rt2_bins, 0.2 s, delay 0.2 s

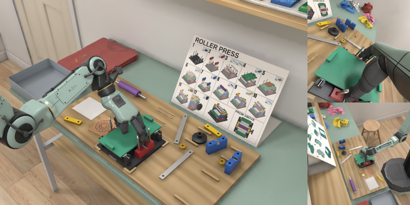R 570 86 95, 3 0 -100, 23 -97 1, 115, tips 20 -14 147, 30 126 149, 8 125 150, -13 52 67. Base. Camera 174 -765 965, 40 67 -62, 84 -54 -4

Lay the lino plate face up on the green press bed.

0 128 128 135 128 128 128 0 128 129 128 128 128 128 128 129 128 128 126 133 128 128 128
